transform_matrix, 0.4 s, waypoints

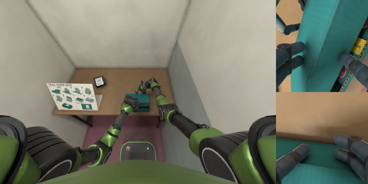R 650 -20 74, 13 20 -97, 14 -97 -19, 35, tips 0 -27 145, 12 26 146, -12 25 146. L 498 15 143, 66 -8 -75, -74 -24 -62, 52, tips 0 35 146, 12 -33 147, -12 -34 147. Base. Head 0 57. Camera 103 0 941, 54 0 -84, 0 -100 0
right matrix: 0.981 0.142 0.131 0.650 0.113 -0.972 0.204 -0.020 0.156 -0.186 -0.970 0.074; gripper: 0.035; thumb: 0.000 -0.027 0.145; index: 0.012 0.026 0.146; middle: -0.012 0.025 0.146
left matrix: 0.132 -0.743 0.656 0.498 -0.966 -0.244 -0.082 0.015 0.221 -0.623 -0.750 0.143; gripper: 0.052; thumb: 0.000 0.035 0.146; index: 0.012 -0.033 0.147; middle: -0.012 -0.034 0.147
base: 0.000 0.000 0.000
head: 0.000 0.996

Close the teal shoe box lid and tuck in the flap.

right matrix: 0.981 0.141 0.131 0.650 0.112 -0.973 0.203 -0.020 0.156 -0.185 -0.970 0.073
left matrix: 0.125 -0.722 0.680 0.490 -0.966 -0.244 -0.082 0.015 0.225 -0.647 -0.728 0.127; gripper: 0.050; thumb: 0.000 0.034 0.145; middle: -0.012 -0.032 0.147
